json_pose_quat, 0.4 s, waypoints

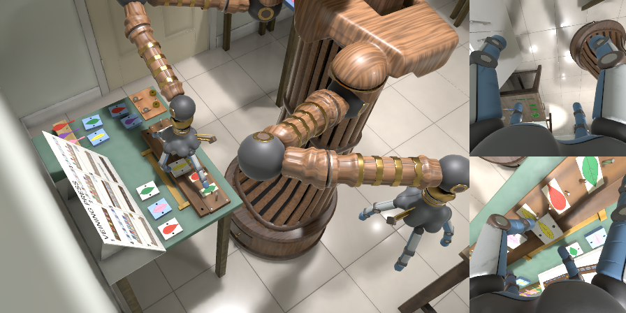R 535 -9 72, 10 1 -99, 96 25 10, 75, tips 0 -48 179, 146 0 157, 0 47 179, -143 0 160. L 148 627 345, 0 0 -100, 68 -74 0, 195, tips 0 110 179, 110 0 179, 0 -110 179, -110 0 179. Camera 831 803 1383, -31 -47 -83, -88 48 6
{"right": {"position": [0.535, -0.009, 0.072], "rotation": [0.037, 0.612, 0.789, 0.035], "gripper": 0.075, "thumb": [0.000, -0.048, 0.179], "index": [0.146, 0.000, 0.157], "middle": [0.000, 0.047, 0.179], "ring": [-0.143, 0.000, 0.160]}, "left": {"position": [0.148, 0.627, 0.345], "rotation": [0.000, 0.931, 0.364, 0.000], "gripper": 0.195, "thumb": [0.000, 0.110, 0.179], "index": [0.110, 0.000, 0.179], "middle": [0.000, -0.110, 0.179], "ring": [-0.110, 0.000, 0.179]}}

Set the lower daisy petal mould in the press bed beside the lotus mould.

{"right": {"position": [0.534, -0.011, 0.042], "rotation": [0.038, 0.615, 0.786, 0.038], "ring": [-0.147, 0.000, 0.157]}}
